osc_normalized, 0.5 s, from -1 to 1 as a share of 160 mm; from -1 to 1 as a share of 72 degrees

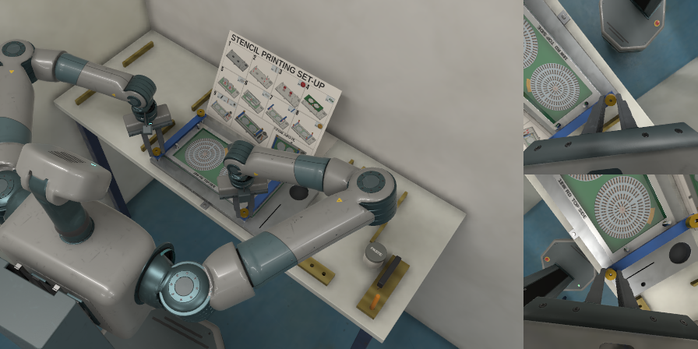R 429 -162 68, 0 0 -100, 60 -80 0, 24. L 497 186 68, -1 0 -100, -76 65 0, 26. Base. Camera -204 -545 1339, 50 26 -83, 46 -89 0

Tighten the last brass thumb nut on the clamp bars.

[0.003, -0.001, 0.000, -0.001, 0.000, -0.807, 0.71, 0.000, 0.000, 0.000, -0.001, 0.000, -0.810, 0.71, 0.000, 0.000, 0.000]
